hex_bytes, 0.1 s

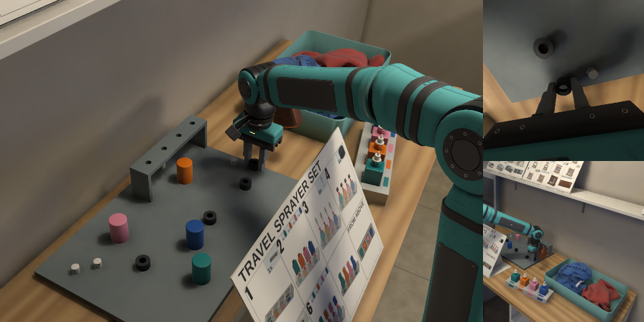R 71 788 961, 0 100 0, -86 0 51, 28. Base. Camera 824, 3 63 78, 100 -5 0

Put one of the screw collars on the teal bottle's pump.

7BC71975D802801708CE9800800800
